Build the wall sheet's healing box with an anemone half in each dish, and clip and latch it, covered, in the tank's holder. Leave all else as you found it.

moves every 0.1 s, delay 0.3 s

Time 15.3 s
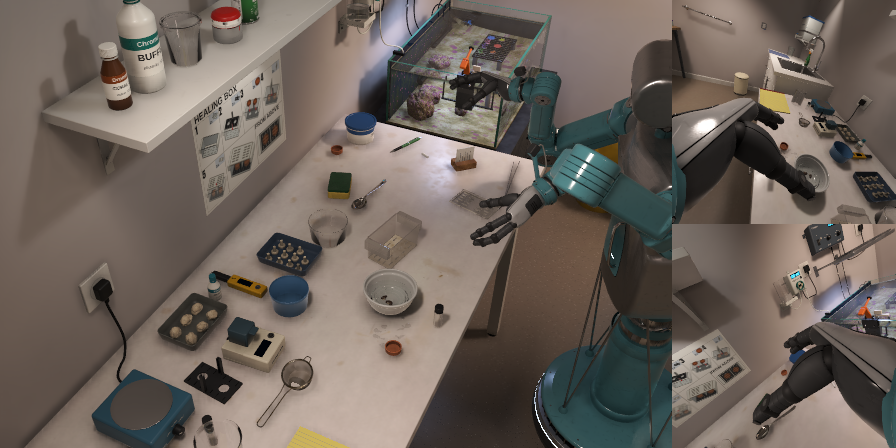C539 R581734673408536487485497599096t515488623i521606624m504606625e651783681 L579750560420553527529495596096t515512623i521394624m504394625e612688514

hold
Lm500502500
Li498500500m500519499
Li496500500m500544485
Li495500500m501555462
Lm502541456
Li498500500m502518469
Lm501504487
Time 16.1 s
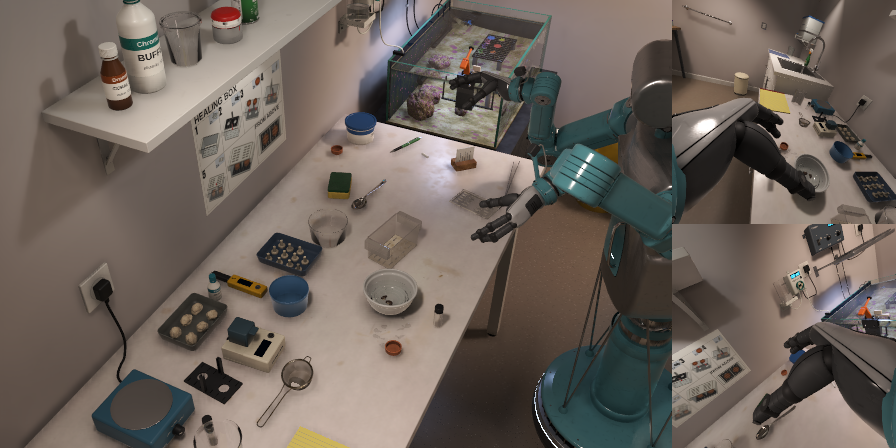C539 R581734673408536487485497599096t515488623i521606624m504606625e651783681 L579750560420553527529495596080t515512623i518394624m504439609e612688514

Lm500501494
Lm500500495
Rm500498500
Ri498500500m500481499
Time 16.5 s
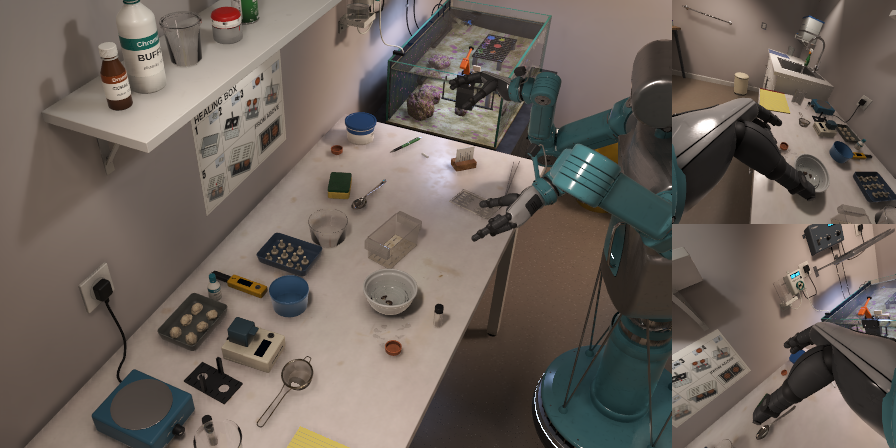C539 R581734673408536487485497599096t515488623i521606624m504606625e651783681 L579750560420553527529495596072t515512623i516395624m506456578e612688514

Ri496500500m500456485
Ri495500500m501445462
Rm502459456
Ri498500500m502482469
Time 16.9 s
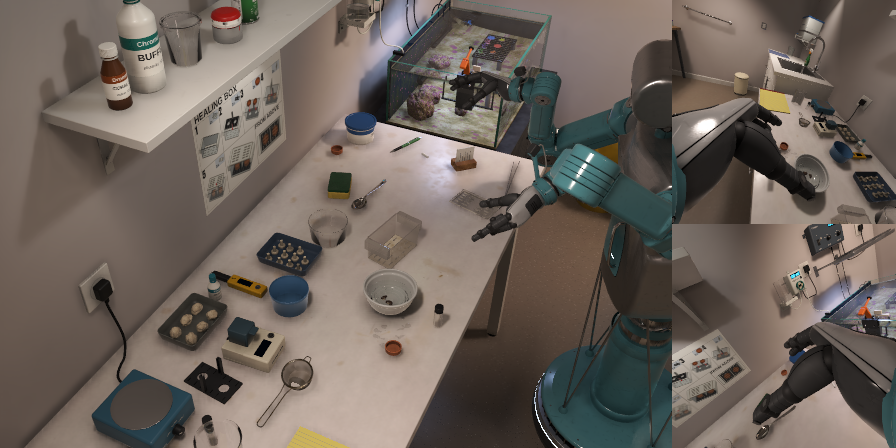C539 R581734673408536487485497599096t515488623i520606624m504594625e651783681 L579750560420553527529495596072t515512623i516395624m506456574e612688514

Rm501496487
Rm500499494
Ri499499500m500500495
R496503503503497498500t500506501i499494501 L498502502504498500500t500494501i500505501
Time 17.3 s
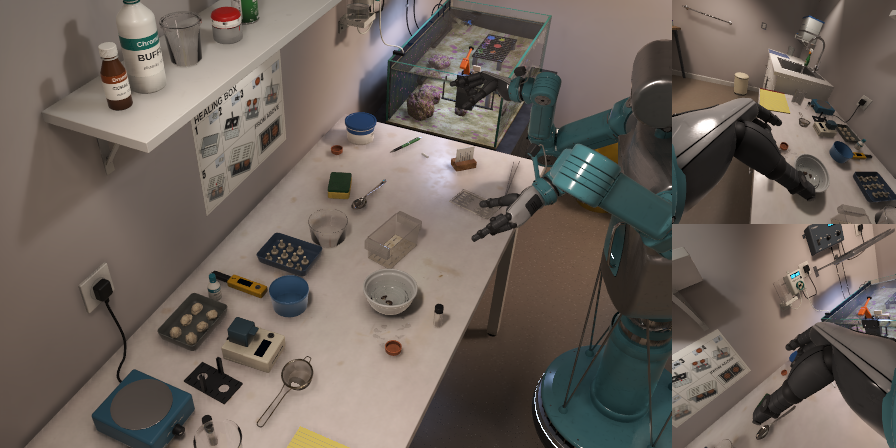C539 R581734673408536487485497599072t515488623i516605624m506544579e651783681 L579750560420553527529495596072t515512623i516395624m506456574e612688514

R490508509508492496500t500511501i500489501 L494505505511496499500t500489501i500511501
R483513515512487493500t500512501i500486501 L489509508519493499500t500488501i500512501
R479517518516484491500t500513500i500487500 L486512510524490499500t500487500i500513500
R481518518518483491500t500512500i500487500 L485513510526488499500t500488500i500513500
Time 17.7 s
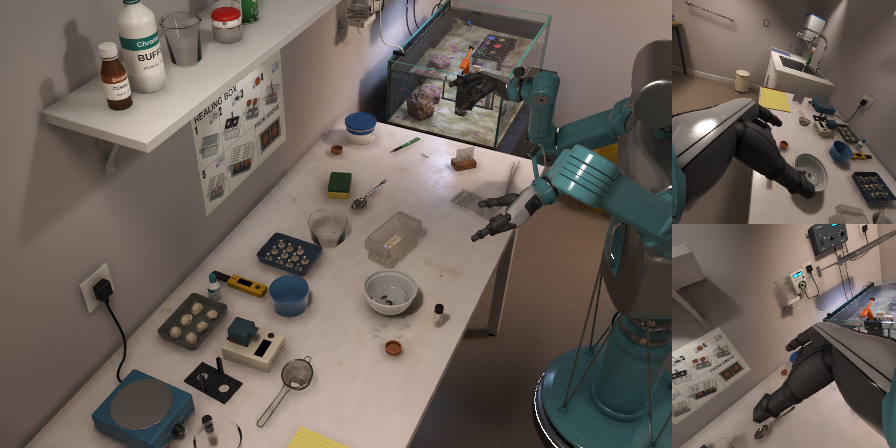C539 R580736674409539484479492597063t515494624i515598625m506544574e653783684 L578751561420552529526488596063t515506624i516401625m506456574e611690514

R484519517519482492500t500513500i500488500 L484512509526488499500t500487500i500513500
R488519515520482493500t500513500i500487500 L484511507525487499500t500487500i500513500
R492519513520482494500t500511500i500488500e526487527 L485510506524486499500t500488500i500512500
R494519513520482494500t500510500i500488500 L485510504523486499500t500490500i500511500
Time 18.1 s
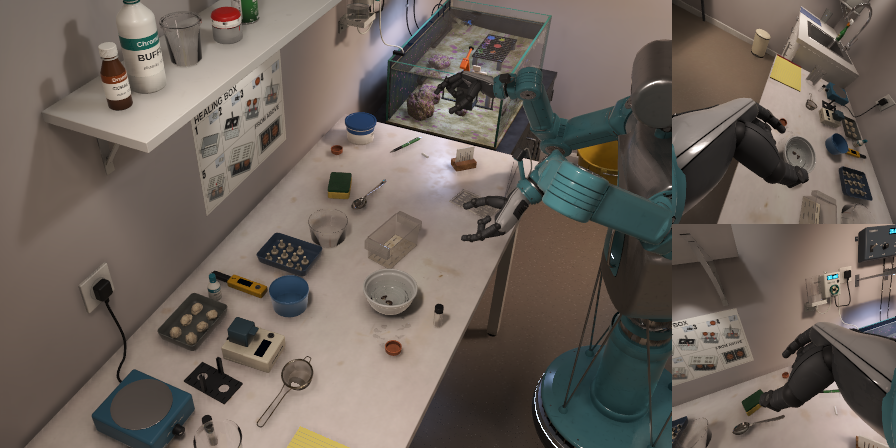C539 R572744682421556475454473585039t515509624i515581625m506544574e663781695 L571756565415542532510453588039t515491624i516417625m506456574e607697511

R495520512520481494500t500509500i500489500 L485510503522486499500t500491500i500504500
R495520511520481494500t500509500i500495500 L484510501523485499500t500497500i499504500
R495520511520482495500i500498500 L482511499524483499500t500494498i500509498m500500499
R496519511520482496500t500507498i501490497m500500499 L481512497524481499500t500499500i500502500m500500501
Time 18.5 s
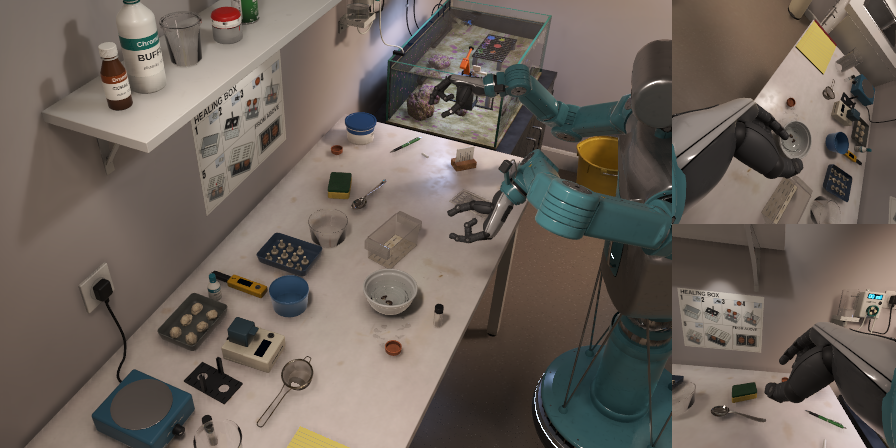C539 R570752686433570475434459562020t515521624i515569625m506544574e670776703 L565760567410534528494428569021t515479624i516430625m506457574e605703508

R498519511520482497500t500501500i500497500m500500501 L481512496524480499500t500495499i500504499m500499500
R501520511520482498500t500502500i500498500m500500501 L482511495522481499500t501487497i502511497m500500498e499512493
R503520510521482499500t501512497i502491497m500500498 L482511493521481500500t500499500i500501500m500500501
R503517508518485499500t500501500i500502500m500501500 L483511491520481500500t500495499i500505499m500500499
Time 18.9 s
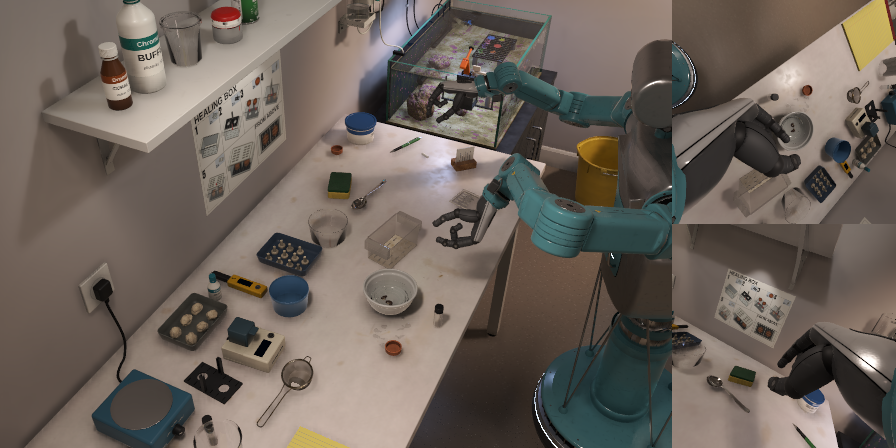C539 R568761691445581481418451528007t515530624i516560624m506544574e677769710 L557764566405529513478409536014t515474624i516435625m506457574e603710505

R502512506512489499500t500503499i500498499m500500499 L484511490519482499500t499507502i498491502m500500501
R501506503507494500500t500506498i500494498m500500498 L483511488518481499500
R501502501t500500501i500501501m500499500 L482512485519478500500m500500501
Rt500504500i500498500m500500499 L482512484520477500500
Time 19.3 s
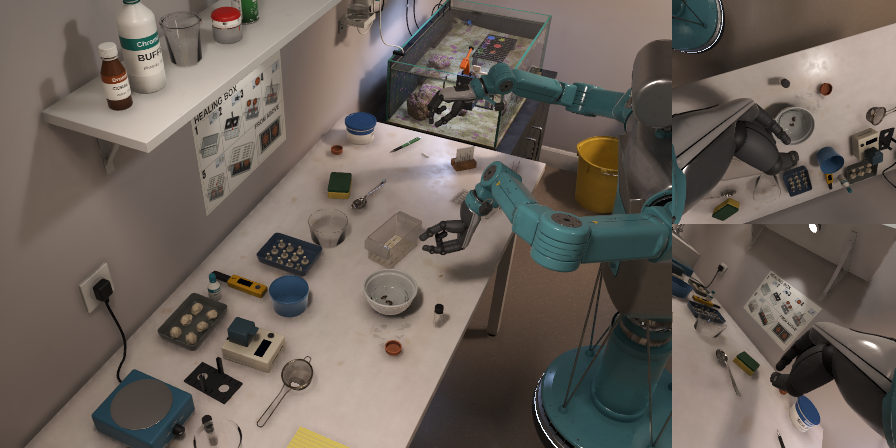C539 R570769696450586492414450494001t516534623i517558624m506544573e681763714 L549769562404529494471404499005t515468623i516440624m506456573e603716501

Rt499494502i498509502m500500502 L483513482519478500500
L484512481518478500500
L485511481516479500500
Rt500497501i500502501 L485512479516478500500
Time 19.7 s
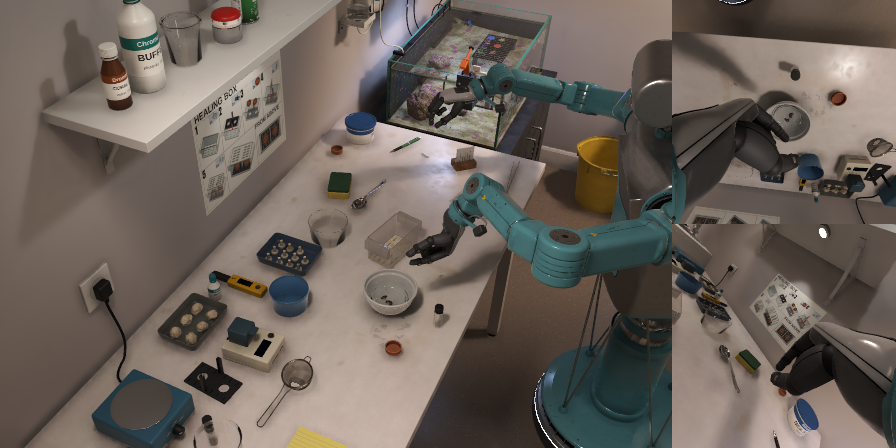C539 R570770696450586494414450489000t516537623i516556624m506544572e682762715 L542775555410535473477410463014t515473624i515433625m506456574e603723498

L485513475517476501500
L486513472517476501500e506508488
R500500500 L488512472515477501500
L488511471515476501500
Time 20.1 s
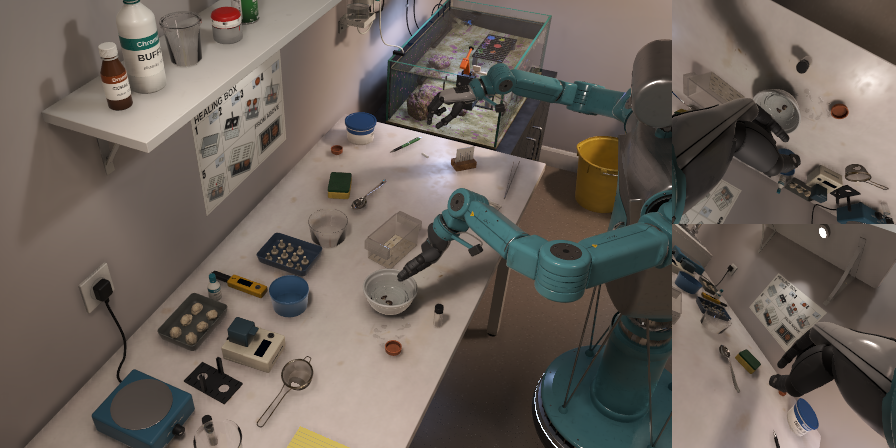C539 R570770696450586493414450489007t515531624i515562625m506544574e682762715 L535780545423544454494423436014t515473624i515433625m506456574e604728494

L488513468515474502500
L489512465515474502500
L491511465514475502500
L493510465513476503500
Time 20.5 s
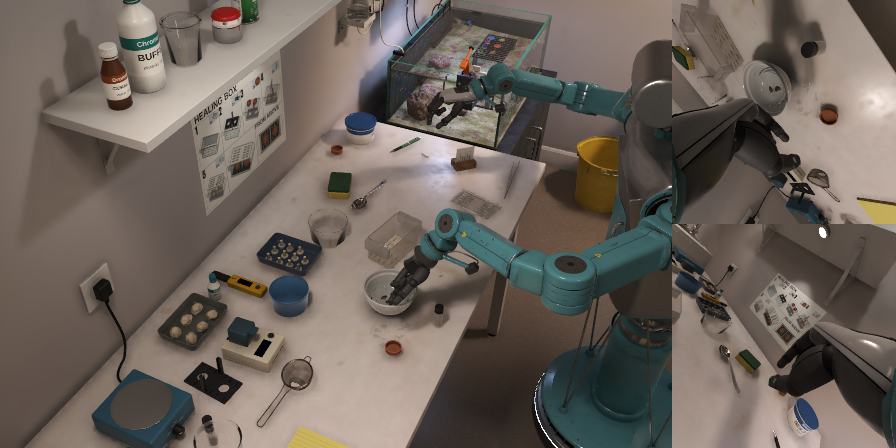C539 R570770696450586493414450489007t515531625i516562626m506544574e682762715 L530786532442556441521440423014t515473624i515433625m506456574e606732490

L493510462512475503500
L495509458512474504500e508503489
L496508455512473504500
L498507454512473505500
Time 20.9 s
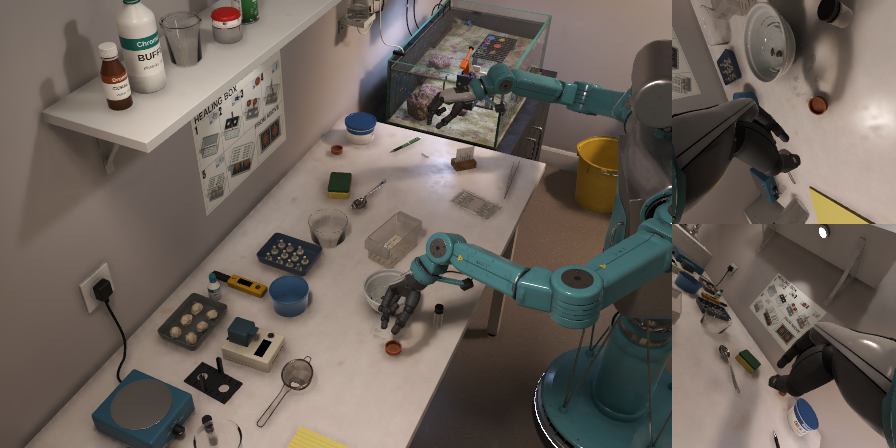C539 R570770696450586493414450489007t515531625i516562626m506544574e682762715 L527791517464568436552457426014t515473624i515433625m506456574e609736485

L500506452511473505500
L502503452509474505500
L504501453508475505500
L504497454507478507500
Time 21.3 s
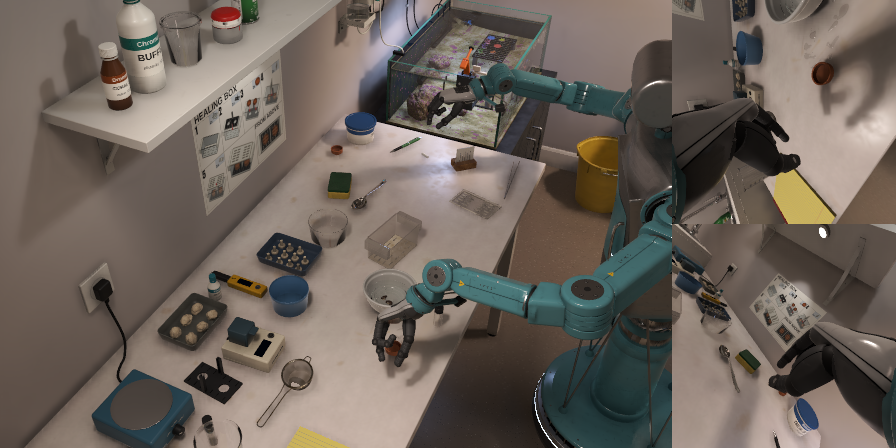C539 R570770696450586493414450489007t515531625i516562626m506544574e682762715 L526795495488579440583475451014t515473624i515433625m506456574e614738478

L505493455506480508500
L500480462505484509500e512493489
L492466474503490511500e507489493
L491468487502495509500
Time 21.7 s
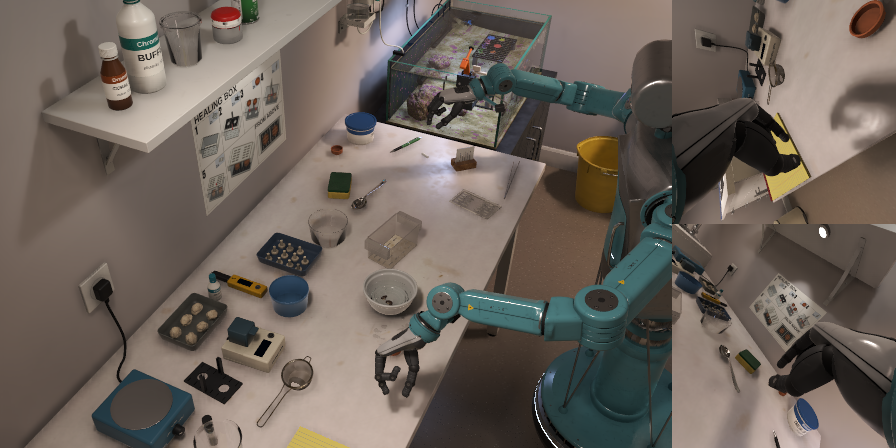C539 R570770696450586493414450489007t515531625i516562626m506544574e682762715 L528795477499584446596486476014t515473624i515433625m506456574e618739475

L496485495
L499497499500500501500
hold
hold
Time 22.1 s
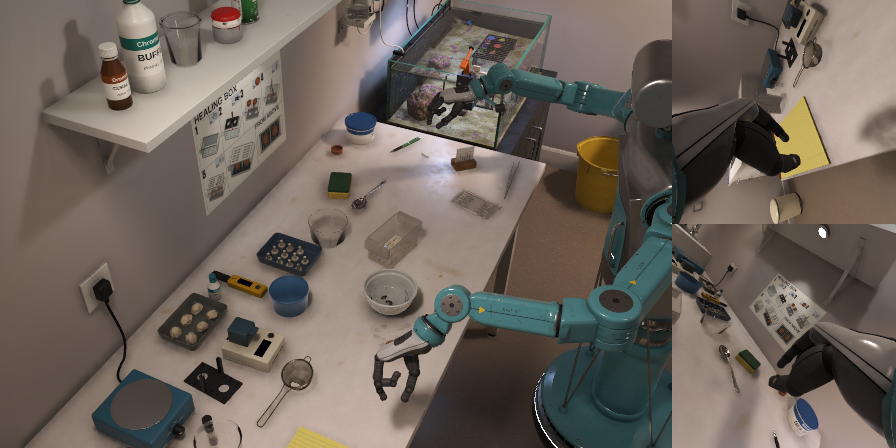C539 R570770696450586493414450489007t515531625i516562626m506544574e682762715 L526784468495587451599499489014t515473624i515433625m506456574e622736471

hold
B500501499
B502506495
R500500500 B505515488
B509526479
B512536471
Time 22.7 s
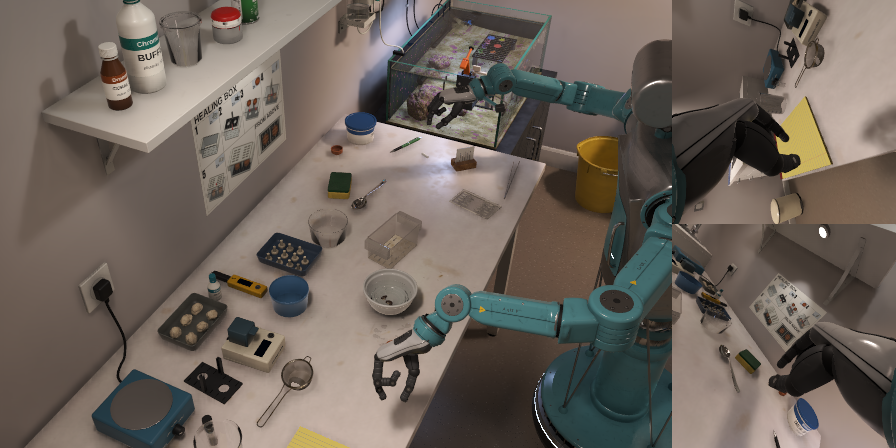C539 R570770696450586494414450489007t515531625i516562626m506544574e682762714 L525784468495587451599500489014t515473624i515433625m506456574e622736471

B515543464
B518550459
B520555455
B522558452
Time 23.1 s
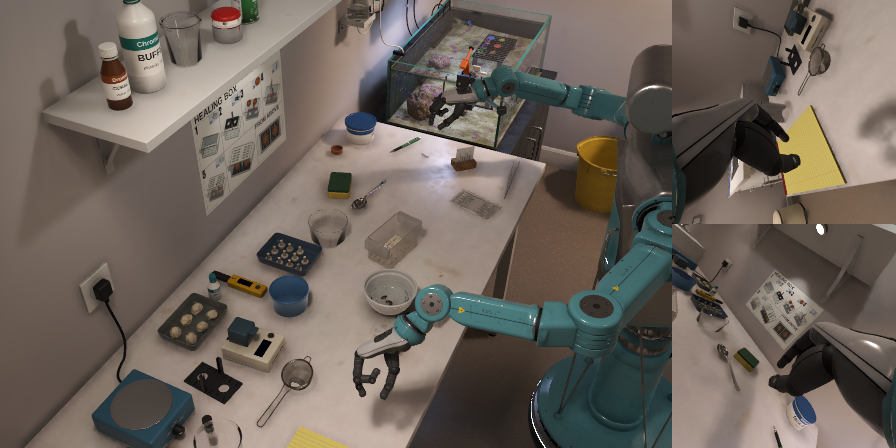C539 R571770695450586496414450494007t515531625i516562626m506544574e685762706 L513784469492587451599500483014t515473624i515433625m506456574e609736467

B522560450
B522560450
B522558451
B520554454
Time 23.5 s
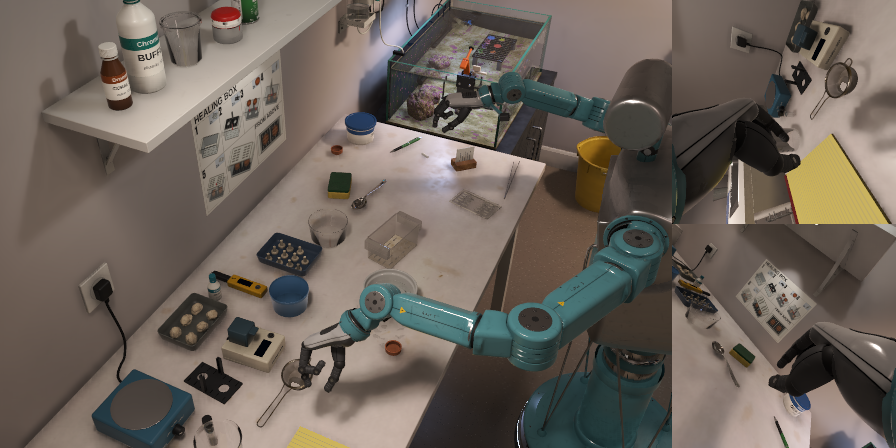C539 R574770691450586505414450508007t515531625i516562626m506544574e688762681 L481784477484587453595500468014t515473624i515433625m506456574e571736459

B518549459
B515543464
B512536470
B509527478
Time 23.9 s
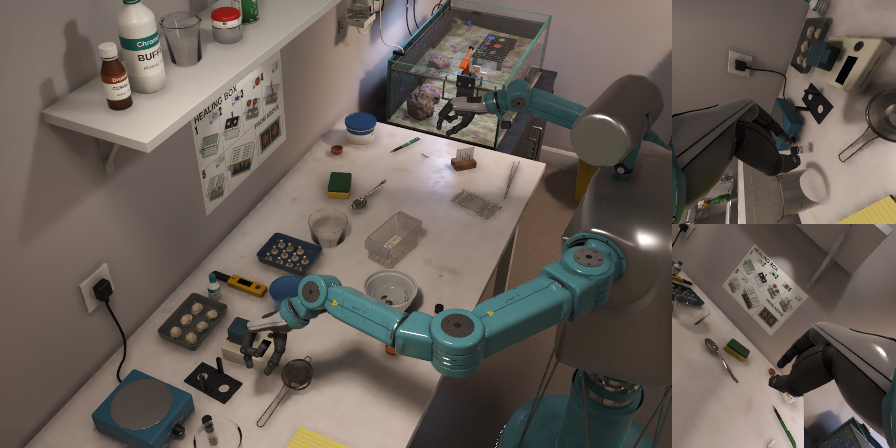C539 R576770687451586511416450519007t515531625i516562626m506544574e688762665 L455784488478587455589500455014t515473624i515433625m506456574e547736458

B506517486
hold
hold
hold
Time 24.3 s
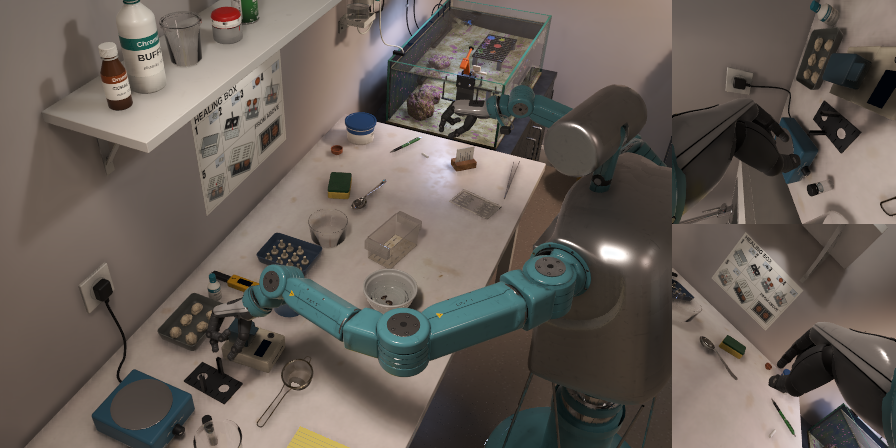C539 R577770684452586516418450527007t515531625i516562626m506544574e687762652 L438784498474587458585500447014t515473624i515433625m506456574e526736459

hold
hold
hold
hold
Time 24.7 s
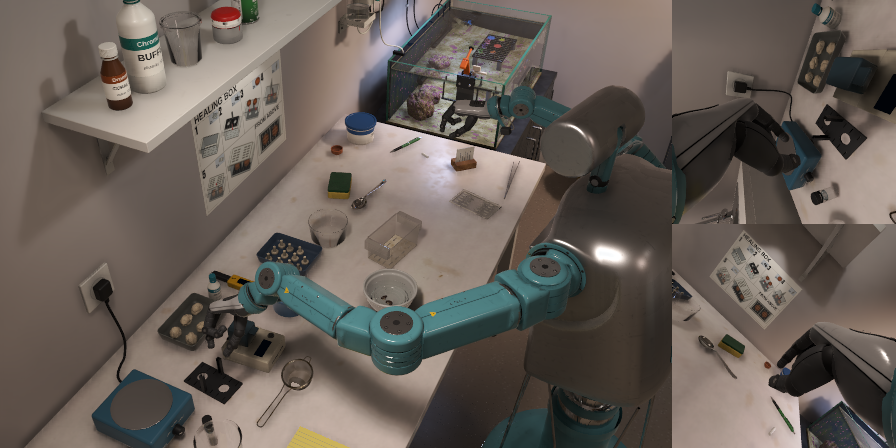C539 R578770684452586516418450528007t515531625i516562626m506544574e687762651 L437784499473587458584500446014t515473624i515433625m506456574e525736459

L499506501
L499511501
L499511501
L499508501
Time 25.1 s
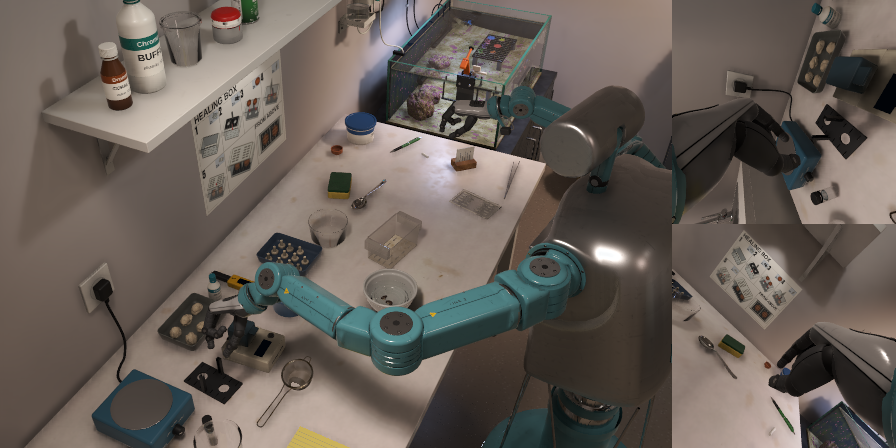C539 R578770684452586516418450528007t515531625i516562626m506544574e687762651 L436785499473587458584500446014t515473624i515433625m506456574e524736459

L500505501
L500502500
hold
hold
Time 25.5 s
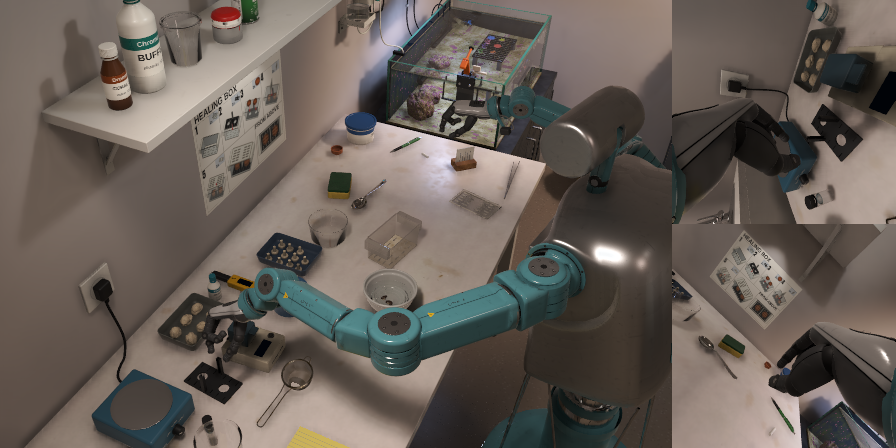C539 R578770684453586516418450528007t515531625i516562626m506544574e687762651 L436788500473587458584500446014t515473624i515433625m506456574e524737460

hold
L491507503
L481514506
L477521507
L479525504500499501500
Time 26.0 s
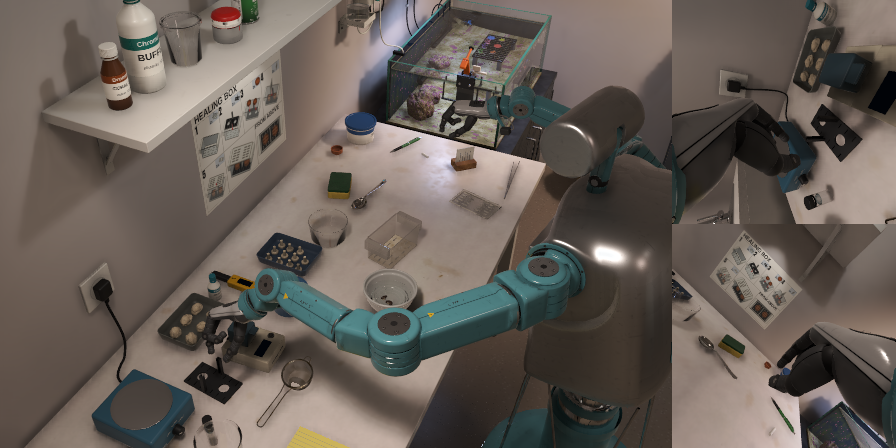C539 R578770684452586516418450528007t515531625i516562626m506544574e687762651 L435789500474587458584500446014t515473624i515433625m506456574e523738462

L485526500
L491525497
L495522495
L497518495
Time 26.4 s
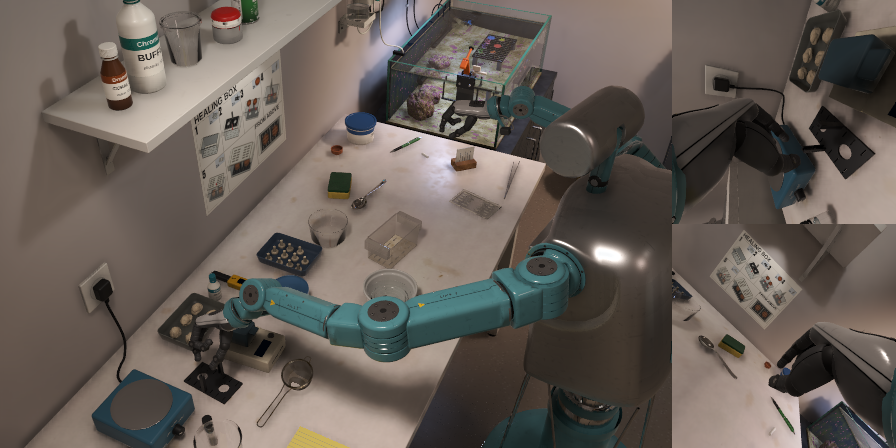C539 R578770684453587516418450528007t515531625i516562626m506544574e687762651 L427798502474587458585500447014t515473624i515433625m506456574e521741471

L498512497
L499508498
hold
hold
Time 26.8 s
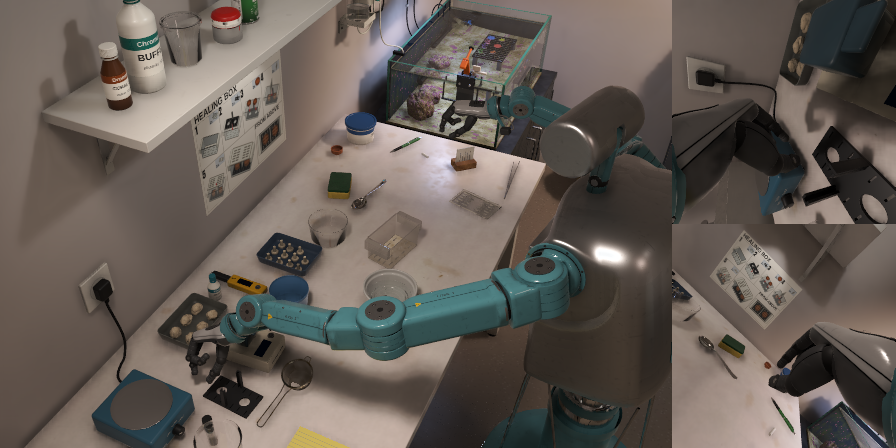C539 R578770684453586516418450528007t515531625i516562626m506544574e687762651 L425807500473587458585500447014t515473624i515433625m506456574e520747477

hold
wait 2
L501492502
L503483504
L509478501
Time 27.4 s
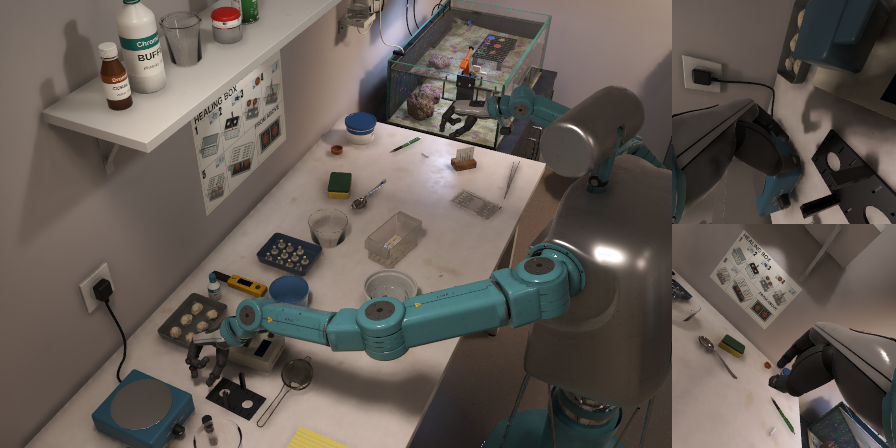C539 R578770684452586516418450528007t515531625i516562626m506544574e687762651 L425808500473587458585500447014t515473624i515433625m506456574e521747477

L515480495500499500500
L524489486e508487464
L529497479500498499500
L527506477500498499500
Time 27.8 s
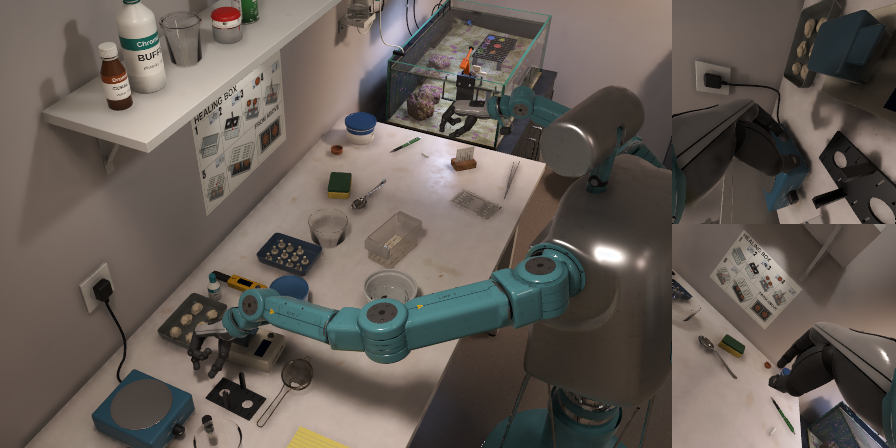C539 R578770684452586516418450528007t515531625i516562626m506544574e687762651 L428800500473586457585500447014t515473624i515433625m506456574e521743470

L520512480
L510517486
L502519492
L498515496
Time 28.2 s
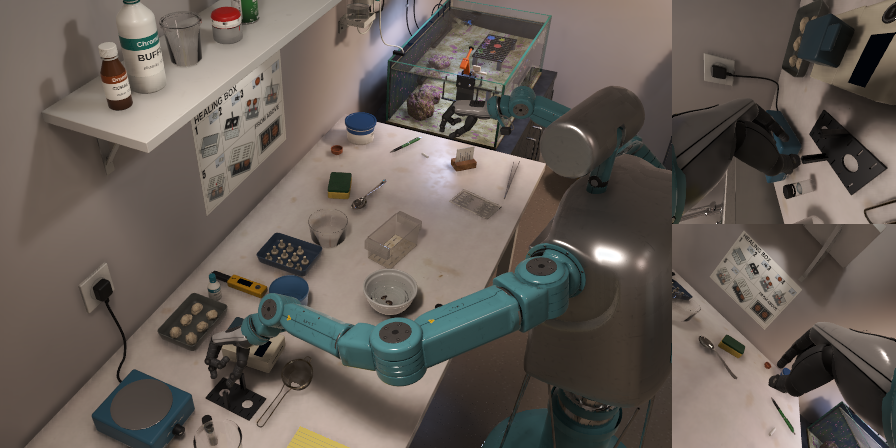C539 R578770684452586516418450528007t515531625i516562626m506544574e687762651 L439802491474586457586500449014t515473624i515433625m506456574e527741455

L498510498
hold
hold
L500500500
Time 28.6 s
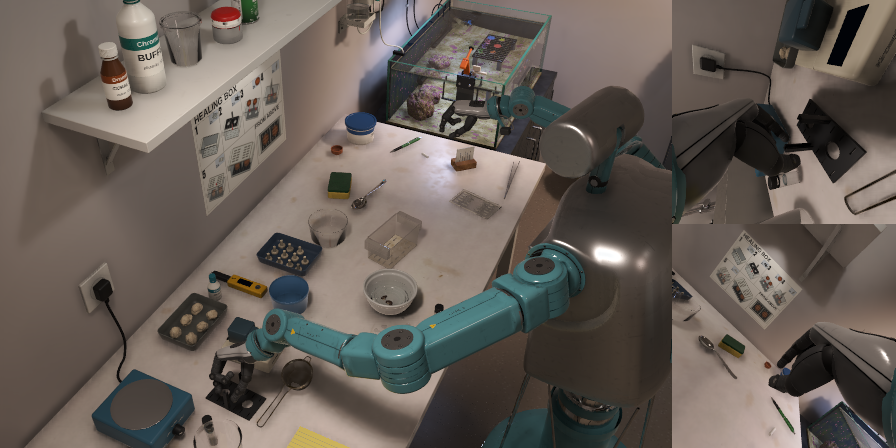C539 R578770684453586516418450528007t515531625i516562626m506544574e687762651 L439808488475587457586500449014t515473624i515433625m506456574e527743455

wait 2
Lt500495500i500504500
hold
Lt500495500i500504500
Lt500496500i500504500
Lt500496500i500504500
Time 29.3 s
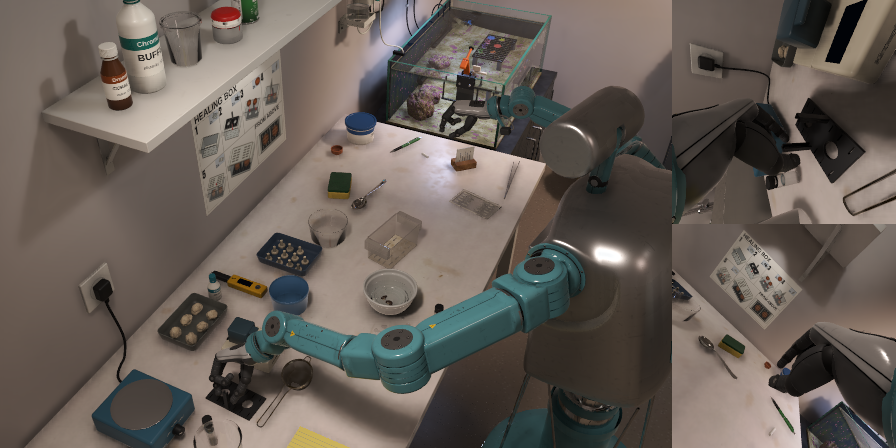C539 R578770684452586516418450528007t515531625i516562626m506544574e687762651 L439808488475587457586500449011t515471624i515434625m506456574e527743455

Lt500496500i500504500
Lt500496500i500505500
Lt500496500i500505500
Lt500496500i500503500
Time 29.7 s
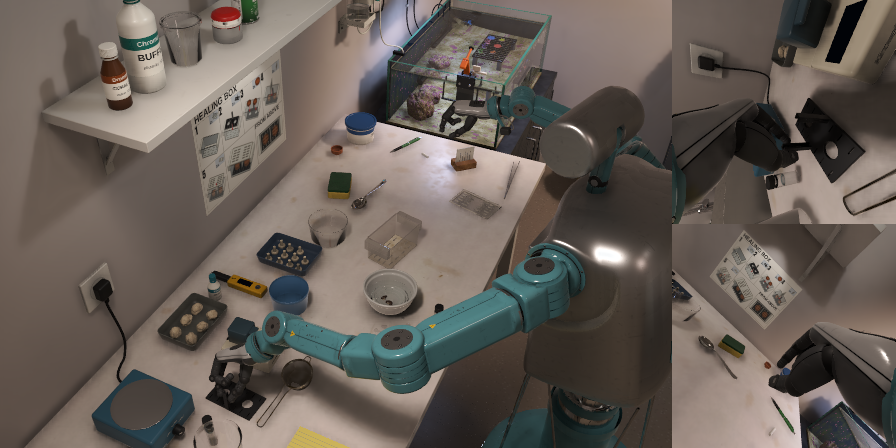C539 R578770684452586516418450528007t515531625i516562626m506544574e687762651 L439808488475587457586500449003t515466624i515439625m506456574e527743455

Lt501496499i501504499
Lt501490496i502510496m500500497
Lt502484493i503516493
L500498500i503516493m500500497
L500493500t502484494m500500497
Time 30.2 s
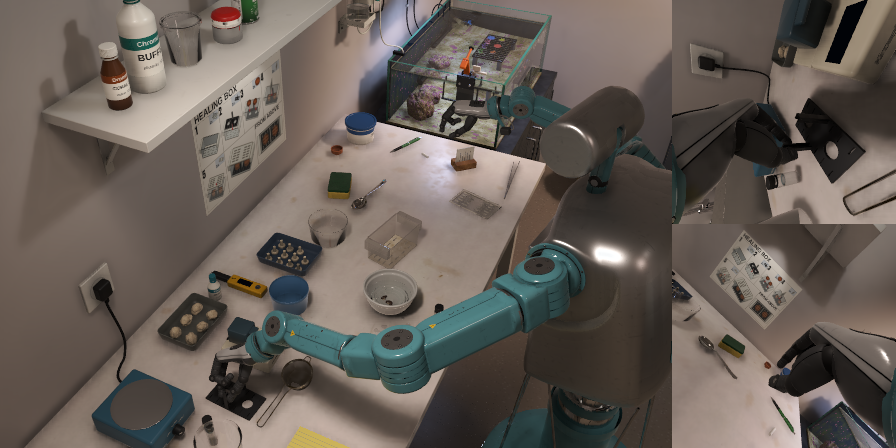C539 R578770684452586516418450528007t515531625i516562626m506544574e687762651 L439808488475587457586500449000t515463624i516442626m506456573e527743455

L500485500m500500497
L500477500m500500497
L500469500m500500497
L500463500
L500465500m500500497
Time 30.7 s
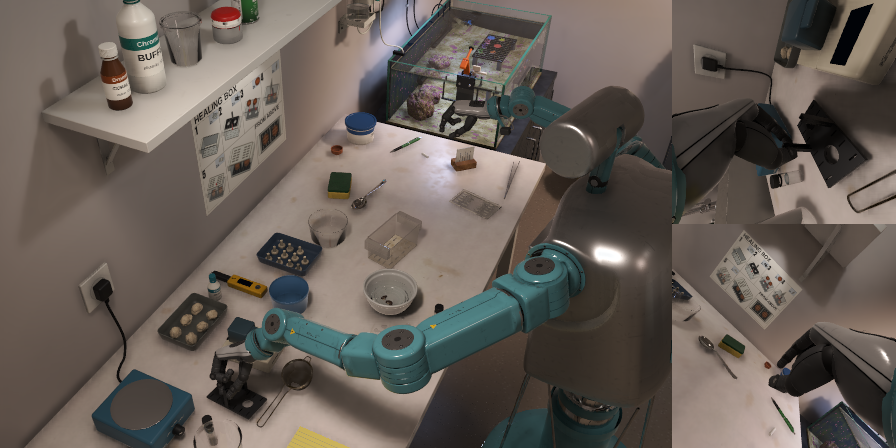C539 R578770684452586516418450528007t515531625i516562626m506544574e687762651 L439805488475587457586500449000t515463624i517443625m506456569e527742454

L500475500
L500485500500499500500m500500497
hold
hold
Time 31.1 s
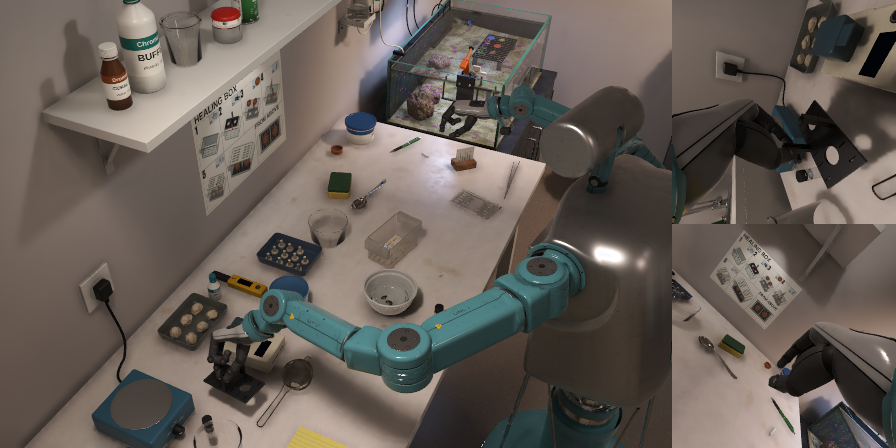C539 R578770684452586516418450528007t515531625i516562626m506544574e687762651 L439791488474587457586500449000t515463624i517443625m506456566e528738452

L500500500
hold
hold
L504489510500503500500
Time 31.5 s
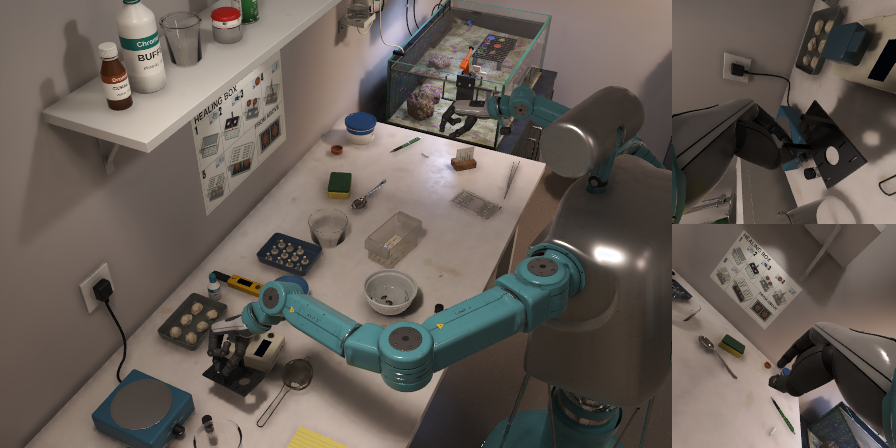C539 R578770684453586516418450528007t515531625i516562626m506544574e687762651 L439787488475587457586500450000t515463624i517443625m507456563e528737452

L509479521500507500500
L515473530500510500500
L519474536501512500500e500491500
L525481539501514499500e500492500
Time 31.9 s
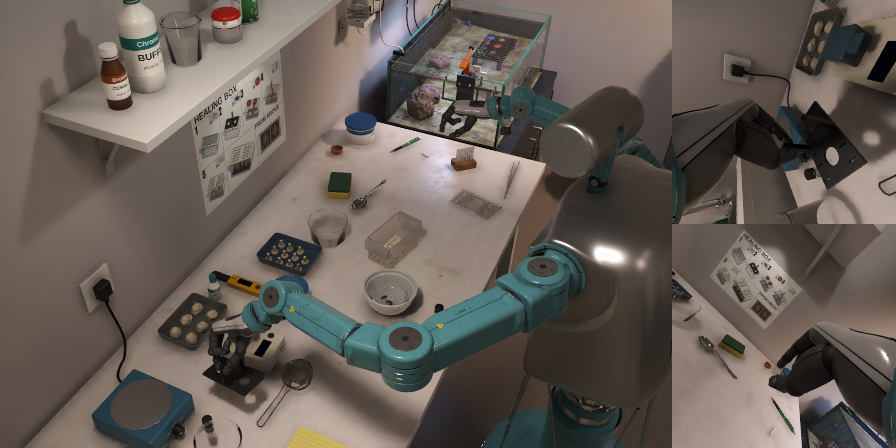C539 R578770684453586516418450528007t515531625i516562626m506544574e687762651 L440786490474587457586500448000t515463624i517443625m507456563e528737451

L531491541501515499500t503484494m500499499e501496498
L534497542501516499500
L535499542501517499500
L536500542501517499500
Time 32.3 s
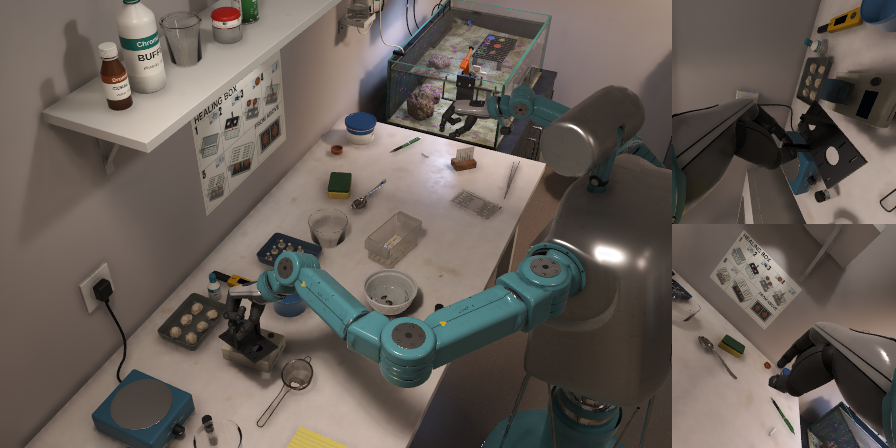C539 R578770684452586516418450528007t515531625i516562626m506544574e687762651 L450775507466587464573500432000t515463624i517443625m507456563e529733451

L536500542501517499500
L535500542501517498500
L535500542501517498500
L535500542501517499500e493498514
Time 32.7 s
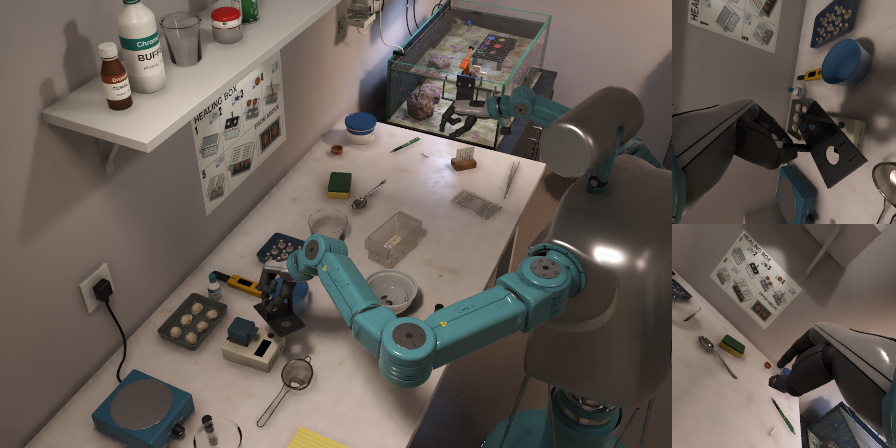C539 R578770684452586516418450528007t515531625i516562626m506544574e687762651 L465774525459588474554501416000t516463624i517443625m507455562e528734452

L535500541501516499500e493497514
L535500541501516499500e492498517
L535501542501517499500
L535500542501517499500
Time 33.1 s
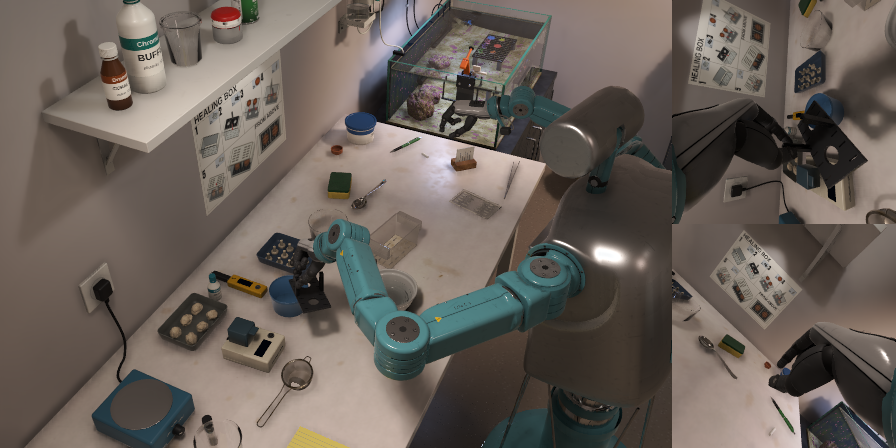C539 R578770684452586516418450528007t515531625i516562626m506544574e687762651 L480774543455588486531501405000t516463624i517443625m507455562e525733458

L535500542501517499500t504484494i501515494
L535500542502517499500
L535500542502517499500e493499529
L535500541501517499500e494497532
